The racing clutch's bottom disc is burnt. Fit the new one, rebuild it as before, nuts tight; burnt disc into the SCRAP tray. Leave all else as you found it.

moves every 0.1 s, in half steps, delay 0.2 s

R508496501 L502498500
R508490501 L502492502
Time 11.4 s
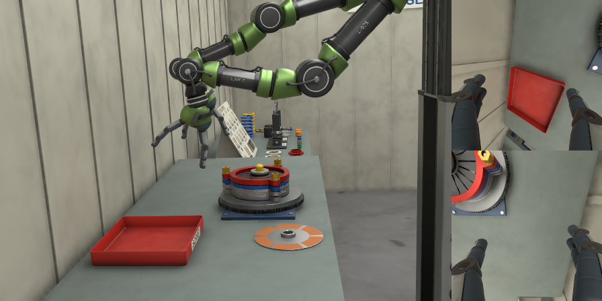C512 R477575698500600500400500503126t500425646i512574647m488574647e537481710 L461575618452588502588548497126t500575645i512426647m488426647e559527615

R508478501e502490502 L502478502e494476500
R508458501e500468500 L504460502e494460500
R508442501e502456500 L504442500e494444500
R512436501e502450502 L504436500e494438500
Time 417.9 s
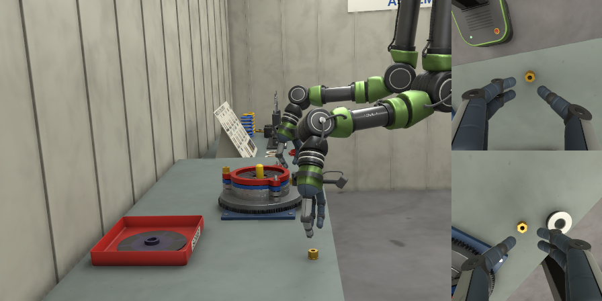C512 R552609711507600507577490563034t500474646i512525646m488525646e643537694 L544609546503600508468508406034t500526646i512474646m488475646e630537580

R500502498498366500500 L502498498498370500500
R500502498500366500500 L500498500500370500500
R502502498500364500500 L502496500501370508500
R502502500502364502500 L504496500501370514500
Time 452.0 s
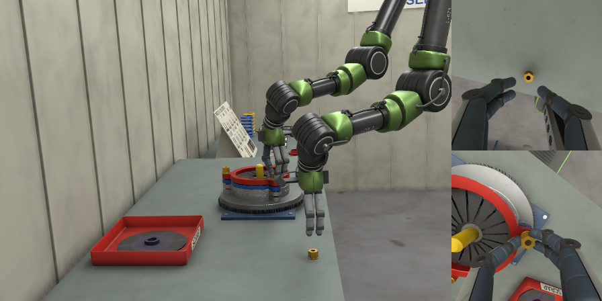C512 R530597630503600494546494412012t500486645i512513646m488516646e608521663 L544609545500600492500508600034t500526646i512474646m488475646e619535573

Rt500531481
hold
hold
R506496498500548500500
R506498498500596500500
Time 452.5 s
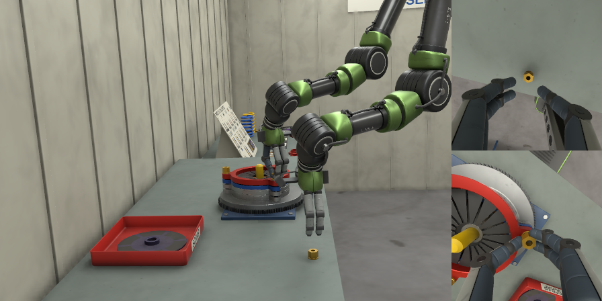C512 R530597630503600494546493412010t500487644i512513646m488515646e608521663 L543609546500600492500508600034t500526646i512474646m488475646e619535573

R508498495500636500500
R508496495500652502500
R506496496502658500500
R506496496502658500500
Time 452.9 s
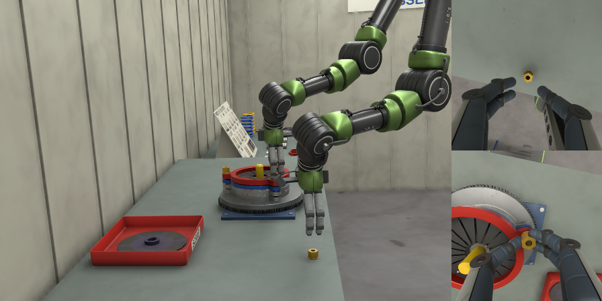C512 R530597630500600492499492400010t500487644i512512645m488515646e603517661 L544609546500600491500509600034t500526646i512474646m488475646e619535573

R504496496500660498500
R504496496500660498500
R502496496500660498500
R502496496500660498500
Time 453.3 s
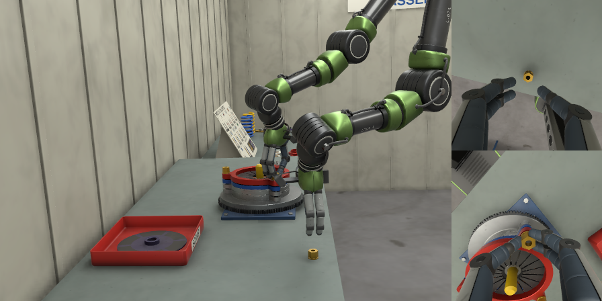C512 R531597630493600495423492436010t500486644i512512645m488514646e593508659 L544609546500600492500508600034t500526646i512474646m488475646e619535573

R500496496498660500500
R500496496498662500500
R498496498498662500500
R498496498496662500500
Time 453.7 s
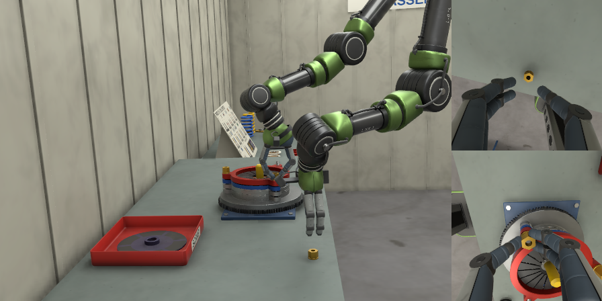C512 R531597629492600502402491518010t500487644i512512645m488515646e592510663 L544609545500600492500508600034t500526646i512474646m488475646e619535573

R498496500496660500500
R498496500496658500500
R500496500496640500500
R500496502496618500500
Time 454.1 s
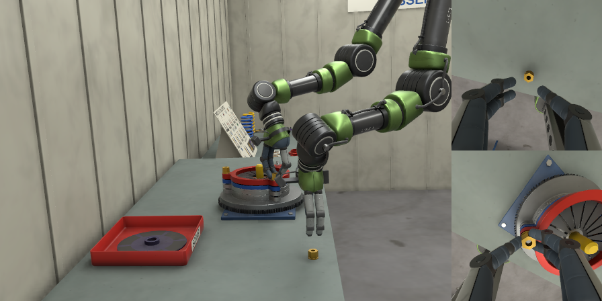C512 R530597629496600508451491587010t500487644i512512645m488515646e601519671 L544609545500600492500508600034t500526646i512474646m488475646e619535573

R502496502496596502500
R502496502498582502500
R502496502498572502500
R502496502498564502500
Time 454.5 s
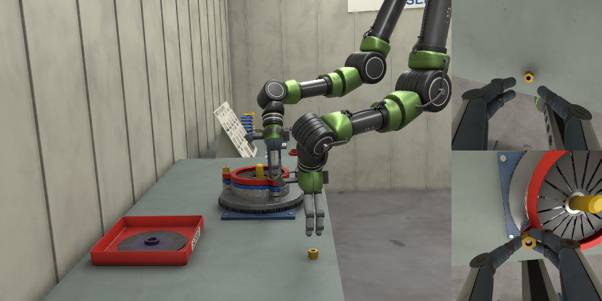C512 R530597629501600508513492599009t500487644i512512645m488515646e610526674 L543609545500600492500508600034t500526646i512474646m488475646e619535573

R504496502498552502500
R504496502498542500500
R504496502500528500500
hold
